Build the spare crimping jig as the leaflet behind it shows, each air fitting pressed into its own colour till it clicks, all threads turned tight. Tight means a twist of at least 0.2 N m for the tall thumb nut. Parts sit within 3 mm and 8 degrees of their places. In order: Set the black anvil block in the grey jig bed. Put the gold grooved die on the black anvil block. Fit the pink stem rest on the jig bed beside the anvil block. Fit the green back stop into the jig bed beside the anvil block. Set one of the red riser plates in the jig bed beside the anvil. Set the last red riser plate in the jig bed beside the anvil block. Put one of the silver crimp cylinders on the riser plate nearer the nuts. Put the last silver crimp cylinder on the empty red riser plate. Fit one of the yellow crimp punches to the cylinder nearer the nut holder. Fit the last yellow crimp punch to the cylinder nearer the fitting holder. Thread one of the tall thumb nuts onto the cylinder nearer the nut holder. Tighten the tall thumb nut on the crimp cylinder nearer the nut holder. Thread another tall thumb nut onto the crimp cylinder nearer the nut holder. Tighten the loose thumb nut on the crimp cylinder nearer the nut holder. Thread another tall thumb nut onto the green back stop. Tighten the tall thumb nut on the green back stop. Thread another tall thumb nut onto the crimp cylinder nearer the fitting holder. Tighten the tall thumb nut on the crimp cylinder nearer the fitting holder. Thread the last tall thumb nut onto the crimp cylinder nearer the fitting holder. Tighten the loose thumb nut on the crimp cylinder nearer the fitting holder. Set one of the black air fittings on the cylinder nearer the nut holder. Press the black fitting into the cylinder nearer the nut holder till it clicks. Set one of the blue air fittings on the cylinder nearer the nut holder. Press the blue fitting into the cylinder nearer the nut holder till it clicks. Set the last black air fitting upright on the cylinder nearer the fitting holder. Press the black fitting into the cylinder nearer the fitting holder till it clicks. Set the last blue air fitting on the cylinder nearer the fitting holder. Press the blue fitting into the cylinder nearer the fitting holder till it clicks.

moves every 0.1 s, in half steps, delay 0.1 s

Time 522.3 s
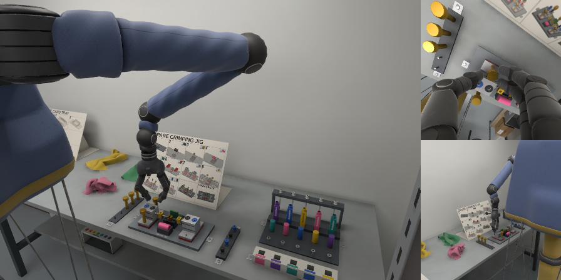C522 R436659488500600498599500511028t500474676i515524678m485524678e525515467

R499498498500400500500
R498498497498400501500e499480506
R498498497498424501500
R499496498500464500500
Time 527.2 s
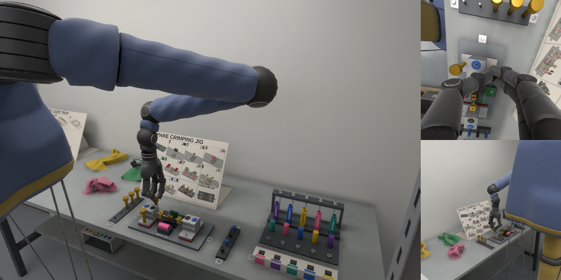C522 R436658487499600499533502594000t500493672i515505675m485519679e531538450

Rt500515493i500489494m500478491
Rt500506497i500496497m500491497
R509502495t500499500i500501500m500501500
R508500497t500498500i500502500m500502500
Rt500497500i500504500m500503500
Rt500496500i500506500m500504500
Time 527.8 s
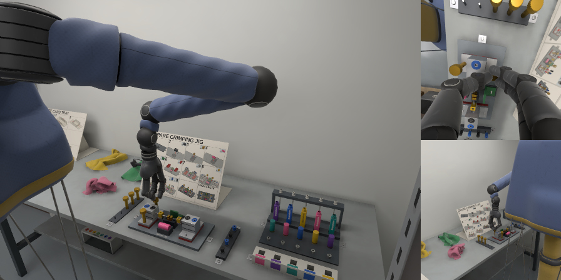C522 R436658487499600499534501594000t500492672i515505675m485520679e531538450

R508498494t500487503i500518502m500508500
R506482495500494497500t500482505i500523503e505470506
R506464498500482497500t500482505i500526504m500502499e503444520
R499450506500450497500t500493503i500524504m500498500e497432532
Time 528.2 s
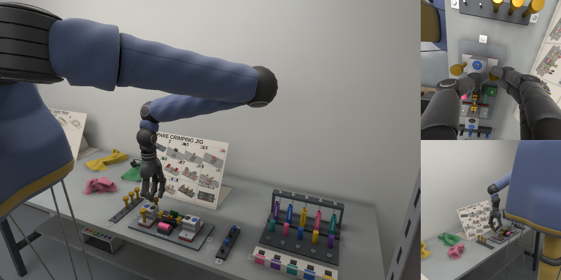C522 R436657487499600499533501595016t500481674i515512675m485527679e531537450

R478450507499416498500t500499501i500506502m500497500e488450540
R463458511499394498500i500496500m500498500e480464546
R455466514499388498500i500492500e474478548
R457474516500388497500e475478547
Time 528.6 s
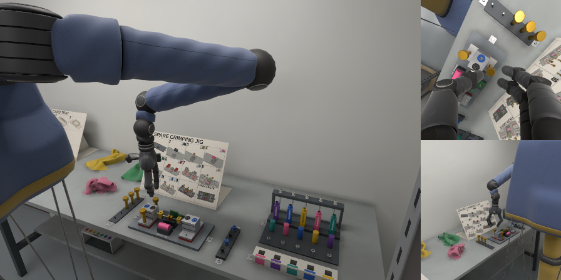C522 R434648488500600499481501598032t500474677i515530679m485525678e529526459

R458482515500390497500i500497500e476482544
R460486513499392498500e473488541
R460488513499392498500e474490538
R460490513500392500500e476486534
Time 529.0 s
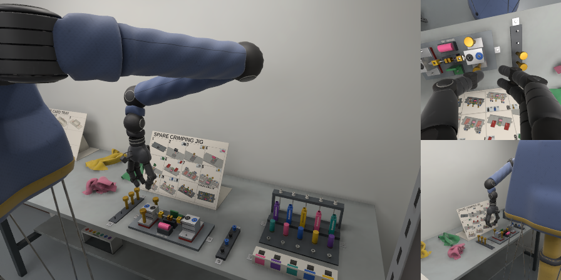C522 R425644492501600500416501554029t500474677i515525678m485525678e522522470

R460492513500392500500
R460494513499394498500
R460498513499394498500e473494534
R461500515500396500500e473490531
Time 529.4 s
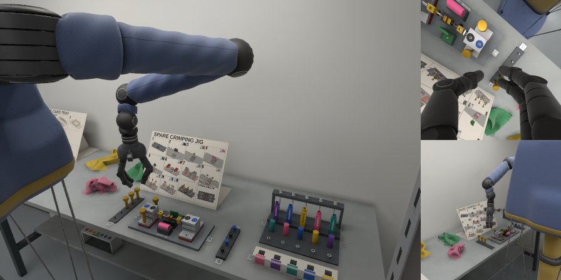C522 R417643495501600500402501479028t500474677i515525678m485525678e515519478

R463504514500396500500e472494529
R461506512500396500500e472496529
R463510511500398500500
R464516512502398499500
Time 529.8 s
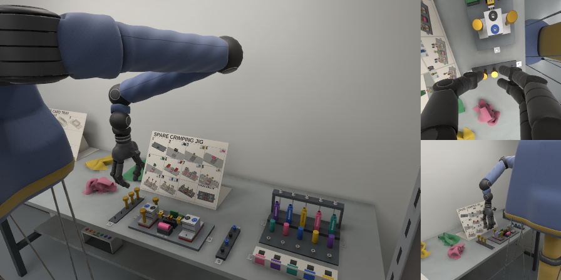C522 R410644498500600500444500417028t500474677i515525678m485525678e508518486

R467522510502400499500e477528515
R473526508499406498500
R479532506499408498500
R484538505502406499500
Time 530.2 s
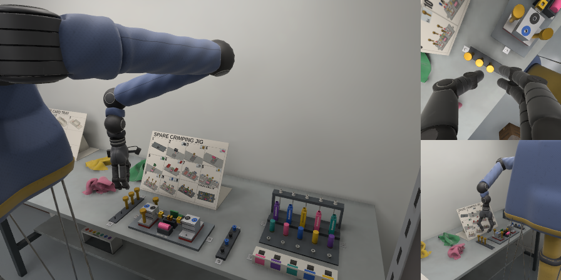C522 R404649500500600500512500401028t500474677i515525678m485525678e502521491

R487540503502414499500
R493540500500438500500e492514503
R494532499500462500500e497514500
R497516500
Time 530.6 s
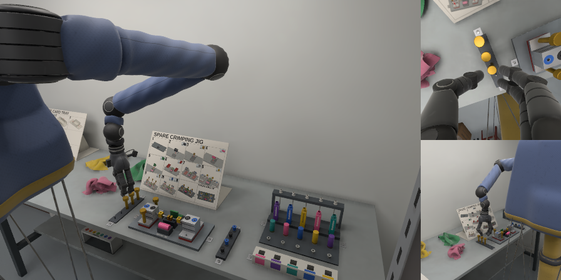C522 R401657501500600500565499424028t500474677i515525678m485525678e497525494

hold
hold
R499498498500500500500
hold
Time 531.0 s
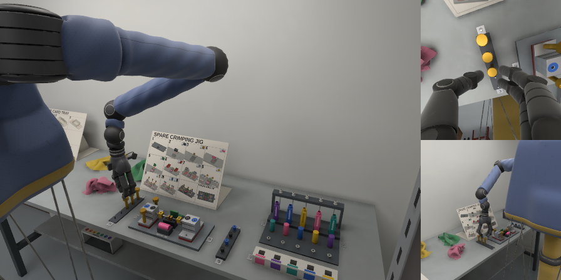C522 R401660501500600500570500429028t500474677i515525678m485525678e497526494

R497498500
hold
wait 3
R499512498
R499524498498500501500
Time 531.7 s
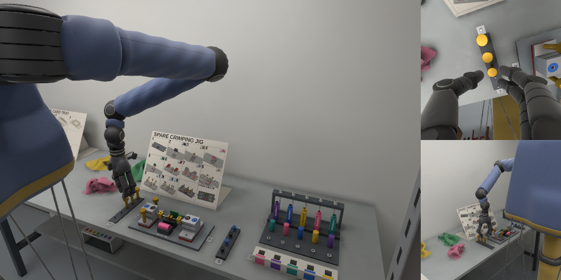C522 R401660501500600500570500429028t500474677i515525678m485525678e497526494

R497528500
R497522500
hold
hold
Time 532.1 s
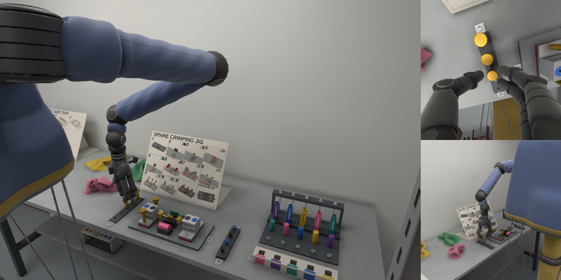C522 R401665501499600499570500429028t500474677i515525678m485525678e497530493

hold
Rt500505500i500494500m500494500
hold
Rt500505500i500494500
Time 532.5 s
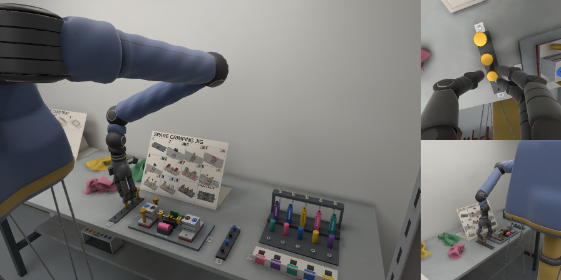C522 R401665501499600499570500429024t500476677i515523678m485523678e497531493

Rt500505500i500494500m500494500
Rt500505500i500494500m500494500
Rt500501500i500494500m500499500
Rt500505498i500496498m500496498
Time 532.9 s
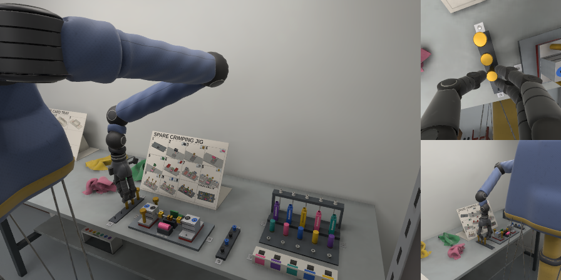C522 R401665501499600499570500429015t500480677i515517679m485518679e497531493

R497500500t500511495i500493496m500492496
Rt500514494i500491496m500490496
Rt500511496i500493497m500493497
Ri500492497
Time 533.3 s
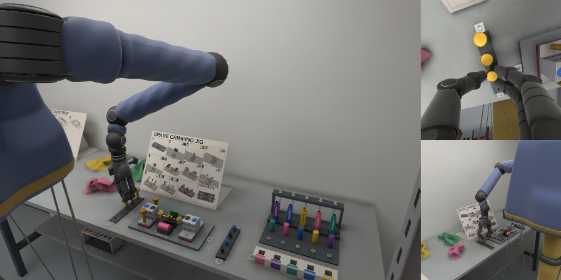C522 R401666501499600499570500429013t500481676i515516678m485517678e497531493

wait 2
R499478498
R500456497500496500500
R511436494500486500500
R526426488500476500500t500511496i500491497m500492498e527432486
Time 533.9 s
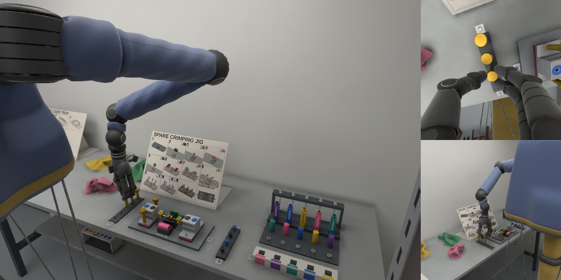C522 R402662501499600499571500430013t500481676i515517678m485517678e498528493

R545420480502466499500t500512495i500490496m500491497
R563422474499460498500t500514495i500489496m500490497
R582430469499452498500t500514494m500489496
R597436466499444498500
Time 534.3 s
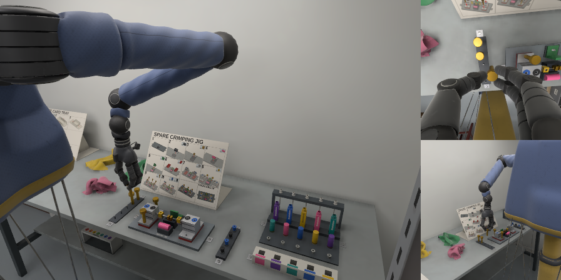C522 R411646497500600500585500447013t500481676i515517678m485517678e507513488

R608452460499440498500i500488495
R613470456500438497500e590456380
R614496455500438497500e585476371
R609518459499440498500e575496374
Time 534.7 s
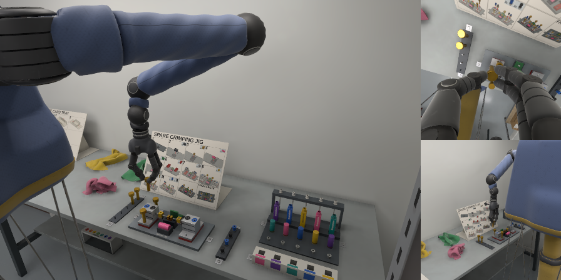C522 R433636489500600500599500487012t500482676i515516678m485517678e526501466

R599546464499444498500e562518387
R581566471499450498500
R554576479500460497500e533570424
R531568488502470499500e522572440
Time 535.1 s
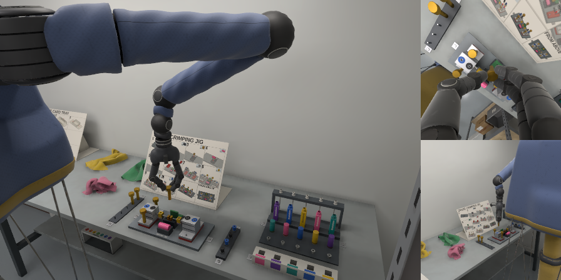C522 R454645482500600500596501527012t500482676i515516678m485517678e538503444

R512554493502482499500
R502538499502490499500
R494522499
hold
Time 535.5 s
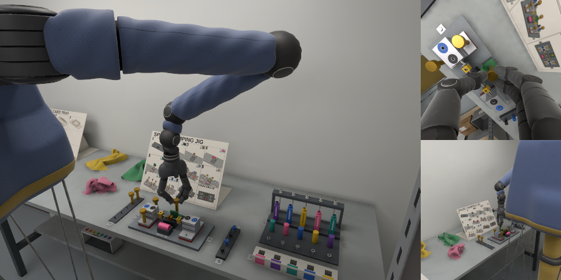C522 R459658480500600500591500542012t500482676i515516678m485517678e540514438

hold
hold
hold
hold
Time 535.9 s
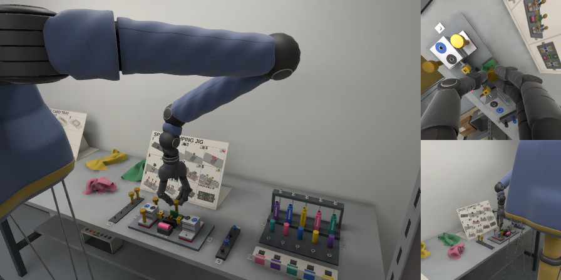C522 R459659480500600500591500542012t500482676i515516678m485517678e540515438

hold
hold
R498498501497500500500
R501500502
R500502503497500500500
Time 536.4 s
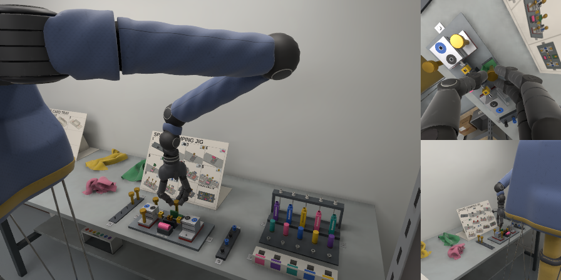C522 R459659481500600499591500542012t500482676i515516678m485517678e540515438

R497504500
R497506500
R499506498
R499504498
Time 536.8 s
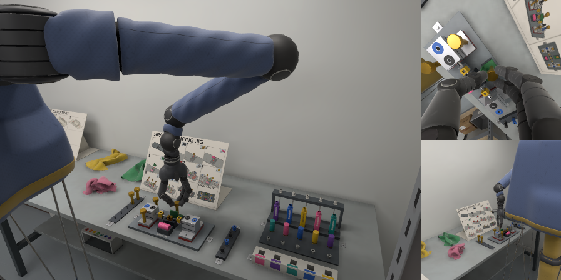C522 R459660481500600498591501542012t500482676i515516678m485517678e540516439

R497502500500504500500
R497500500500522500500
R498500501501548502500
R498500501501574502500
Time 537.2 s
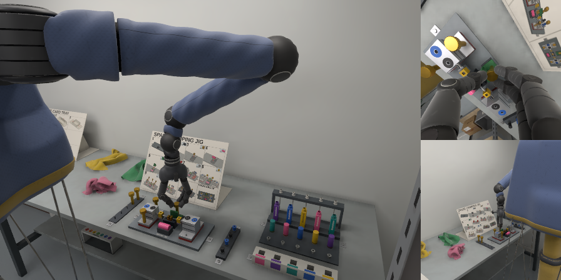C522 R459661481500600498595501532012t500481676i515516678m485516678e540517439

R498498501500592500500e509514478
R498498501500602500500
R498500501500604500500e507514480
R500498500501602502500
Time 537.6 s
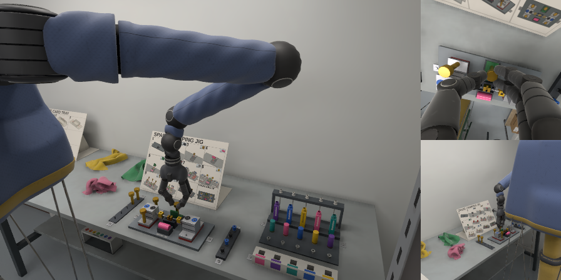C522 R459661481499600499594501467012t500481676i515516678m485516678e541520436

R500498500501600502500e506512475
R499498498500600500500
R499498498500602500500
R499498498502602499500e506518478
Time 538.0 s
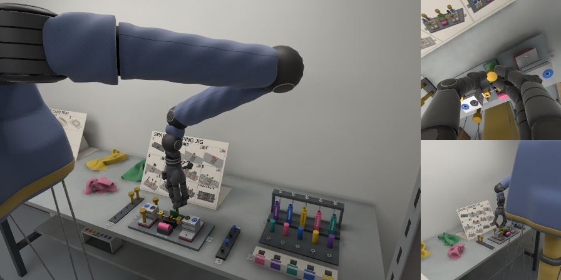C522 R459661481498600500548501412012t500481676i515516678m485516678e542523432

R499498498503600500500
R499498498501600502500e504510482
R499498498501598502500
R499498498500598500500
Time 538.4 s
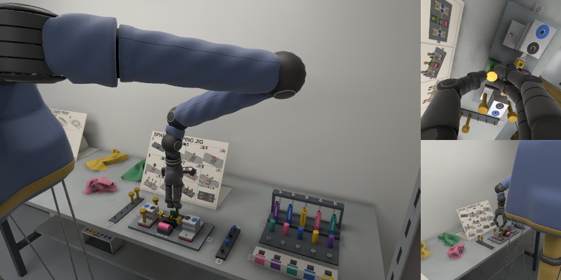C522 R460661481499600501478501403012t500481676i515516677m485516678e542526429

R498498497500598500500e501512489
R498498497500598500500
R498498497501598502500
R498498497501598502500e500512487
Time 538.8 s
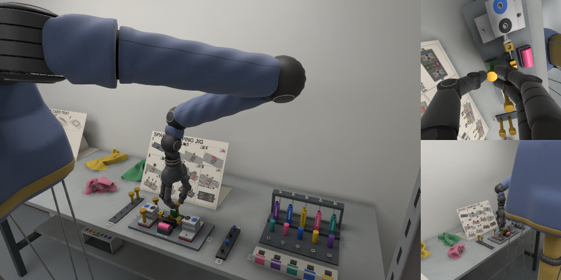C522 R460661481500600501419501441012t500481676i515516677m485516678e542529428

R498498497500596500500
R496498498500598500500
R496498498500598500500e499510496
R496498498501598502500
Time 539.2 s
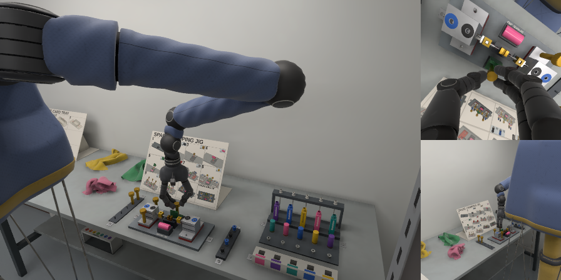C522 R460661481501600501400501508012t500481676i515516677m485516678e542532427

R496498498501596502500
R496498498500598500500e501508494
R496498498500596500500
R496498501500596500500
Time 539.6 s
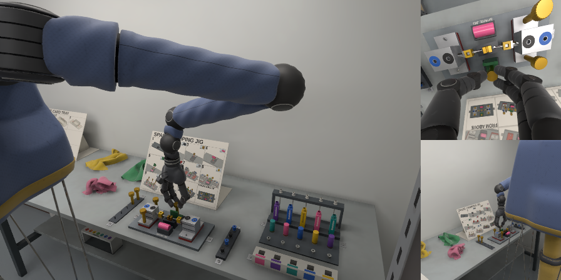C522 R460661480501600500429501571012t500481676i515516677m485516678e542533426

R496498501500598500500e501514489
R497498500500598500500
R496498501501598502500e501506489
R496498501501598502500
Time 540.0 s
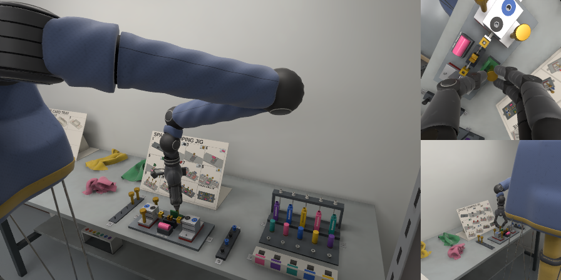C522 R459661480501600499492501600012t500481676i515516677m485516678e541536425

R497498500500600500500i500490497
R497498500500586500500e500508490
R497498500502550499500
hold
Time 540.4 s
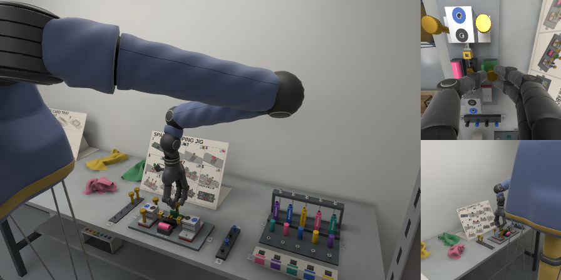C522 R459661480500600498553501585012t500481676i515516678m485516678e541538424

hold
R497496500498492501500t500513495i500491496m500492497
R497496500500482503500t500505498i500496499m500497499
R499498498501466502500t500499500i500501500m500501500
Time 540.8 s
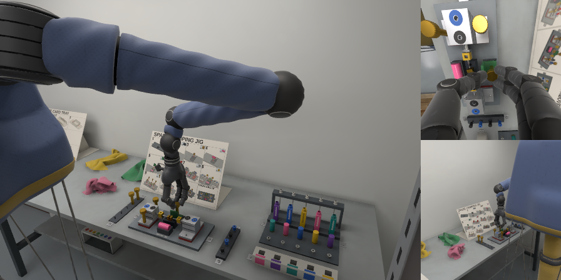C522 R459661480500600498553502585013t500481676i515516678m485516678e541538424

R499498498500450500500t500498500i500502500m500502500
R499498498500428500500t500497500i500503500m500503500e501488502
R500498500500414500500t500496500i500504500m500504500
R500496500500404500500t500495500i500507500m500506500
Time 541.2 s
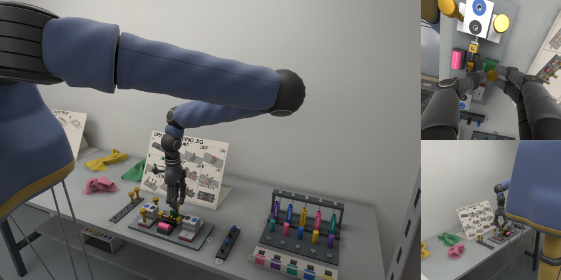C522 R459661480499600499514501599018t500478676i515519678m485519678e541537424

R499498498500402500500
R499498498500404500500t500498500i500504500e503488500
R500498500500404500500i500501500
R500496503500404500500
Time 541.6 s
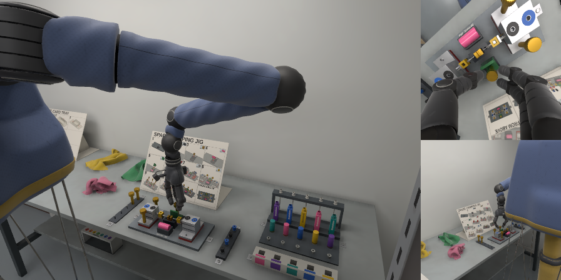C522 R460661480499600499447501585028t500474676i515525678m485524678e542535425

R498498501500402500500e502486503
R498498501500400500500
R497498502500400500500
R497498500500400500500e501488504
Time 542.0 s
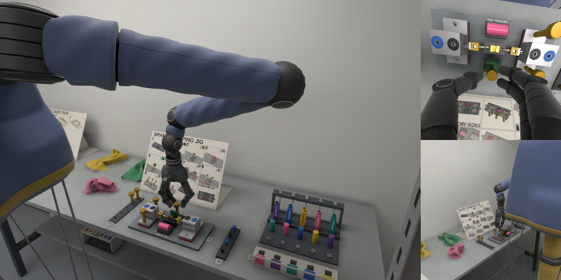C522 R460662481499600499404500529028t500474676i515525678m485524678e542532427

R498496501500398500500
R497496502500398500500
R496498501500398500500e501488504
R496498501500400500500
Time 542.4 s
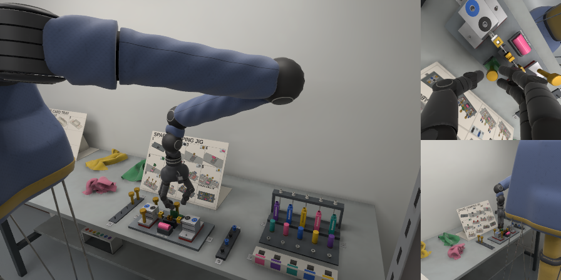C522 R460662481500600498410499457028t500474676i515525678m485524678e542530429

R496496501500400500500
R494498499500398500500e500486507
R494498499500400500500
R496498501500400500500
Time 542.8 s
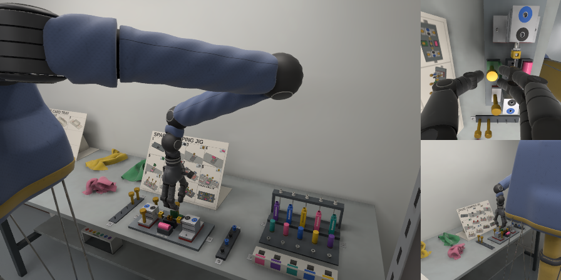C522 R460662481500600499461499408028t500474676i515525678m485524678e541527431

R496498501500398500500e501488504
R496498498500400500500
R496498498500400500500
R494496499500400500500e502484506
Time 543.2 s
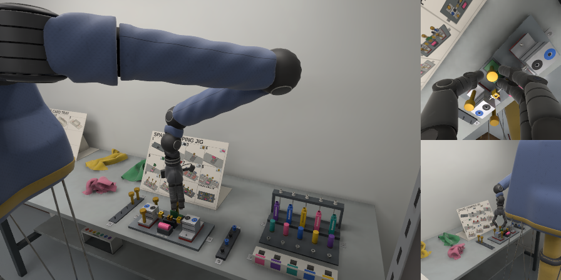C522 R459662481500600498533499406028t500474676i515525678m485524678e541525434

R496496498500400500500
R496498498500400500500
R495498496498400501500e501486504
R495498496498398501500
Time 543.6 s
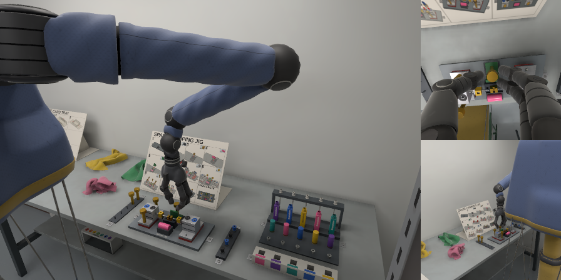C522 R459662481500600499587499451028t500474676i515525678m485524678e540522436

R496496498500398500500e500482507
R499498496500400500500
R498498497501400502500e500486500
R498498497500400500500
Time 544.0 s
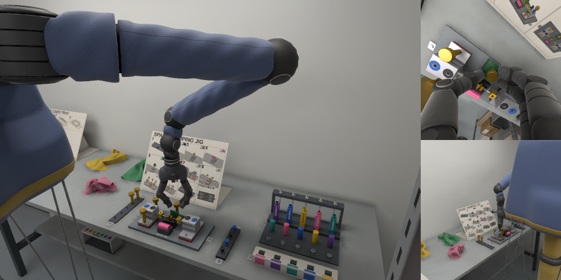C522 R459662481500600499597500523028t500474676i515525678m485524678e540519439

R498498497500422500500
R499498498500460500500
hold
R497496500
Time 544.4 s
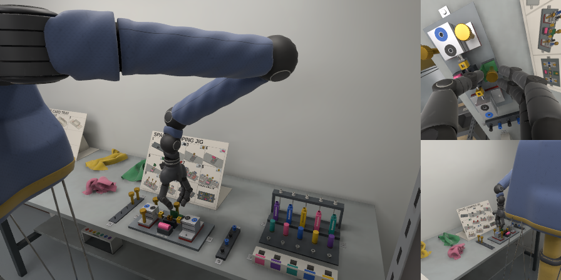C522 R459662481500600499578501563028t500474676i515525678m485524678e540517440

hold
hold
R496498498500502500500t500504500i500496500m500496500
R495498496498504501500i500495500m500495500
R496498498498508501500t500504500i500495500
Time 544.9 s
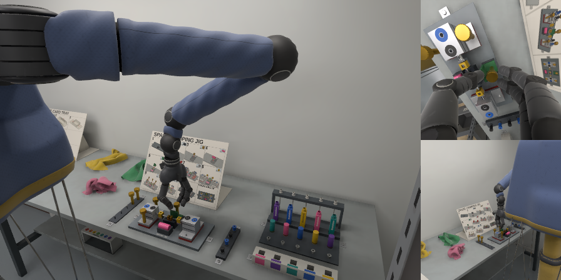C522 R459662480500600499578501562025t500475676i515523678m485523678e540517440

R497498500500516500500t500504500i500495500m500496500
R497498500500536500500t500507498i500495498m500494498e504500492
R496498498500558500500t500518492i500486494m500485494
R496496501499578498500t500521490i500484493m500482493
